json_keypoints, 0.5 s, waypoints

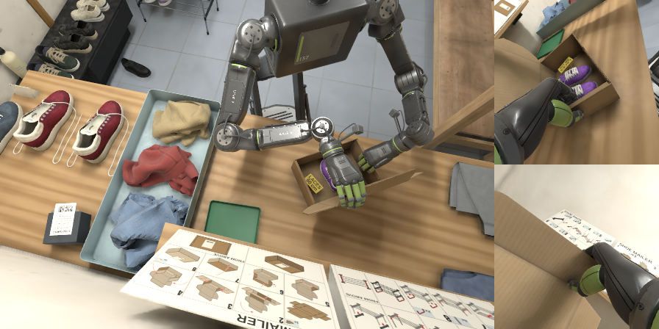R 599 -80 285, 75 3 -67, 67 1 75, 25, tips 15 26 125, 21 68 126, 4 66 126, -12 66 122, -28 68 109. L 448 120 66, -1 1 -100, -6 100 1, 4, tips 15 -38 124, 21 -57 125, 4 -58 125, -12 -58 121, -28 -58 109. Base. Camera 685 -418 1078, -33 9 -94, 29 96 -1
{"right": {"points": [510.0, -83.6, 365.2, 584.4, -80.7, 268.3, 614.6, -80.1, 302.1], "thumb": [15.1, 26.3, 124.7], "index": [20.8, 67.5, 125.7], "middle": [4.3, 65.7, 125.7], "ring": [-12.3, 65.7, 122.0], "little": [-28.0, 67.9, 109.1]}, "left": {"points": [449.2, 118.9, 185.9, 447.4, 131.6, 65.9, 448.9, 107.5, 65.8], "thumb": [15.3, -37.8, 124.1], "index": [21.2, -56.5, 125.0], "middle": [3.9, -57.5, 124.7], "ring": [-12.1, -58.1, 121.3], "little": [-27.6, -57.6, 108.8]}, "base": [0.0, 0.0, 0.000]}

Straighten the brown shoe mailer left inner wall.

{"right": {"points": [488.2, -84.8, 302.7, 600.3, -81.9, 257.8, 607.6, -81.9, 284.4], "thumb": [15.2, 30.8, 124.3], "index": [21.0, 62.4, 124.8], "middle": [4.3, 65.1, 125.1], "little": [-27.9, 68.4, 109.1]}, "left": {"points": [449.4, 118.6, 185.7, 447.8, 129.3, 65.8, 449.1, 109.3, 65.7], "thumb": [18.3, -65.2, 111.7], "index": [20.1, -42.7, 119.2], "middle": [4.3, -50.9, 121.8], "ring": [-12.2, -55.7, 120.5], "little": [-27.3, -55.6, 109.0]}}
